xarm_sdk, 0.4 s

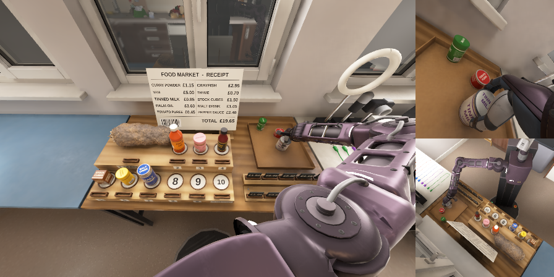R 331 -610 57, 0 0 -100, 59 -81 0, 50, tips 13 7 105, 20 70 105, 5 71 105, -8 34 51, -17 33 46. Base. Head -28 51. Camera 117 -39 637, 56 -30 -77, -47 -88 0
arm.set_servo_cartesian([331.0, -609.8, 57.1, 179.9, 0.0, 36.4])
arm.set_gripper_position(529)
arm.move_thumb(13.4, 7.4, 104.7)
arm.move_index(20.3, 69.6, 105.2)
arm.move_middle(5.3, 70.7, 104.8)
arm.move_ring(-8.1, 33.5, 51.3)
arm.move_little(-17.2, 32.9, 46.3)
base.move(0.0, 0.0, 0.0)
head.move(-27.8, 50.5)

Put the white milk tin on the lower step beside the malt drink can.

arm.set_servo_cartesian([331.5, -610.3, 101.1, 179.9, 0.0, 36.1])
arm.set_gripper_position(373)
arm.move_thumb(14.3, 36.5, 98.6)
arm.move_index(19.0, 55.6, 103.5)
arm.move_middle(4.9, 55.5, 101.8)
arm.move_ring(-8.1, 33.5, 49.6)
arm.move_little(-17.3, 32.9, 44.5)
base.move(-0.1, -0.1, 0.0)
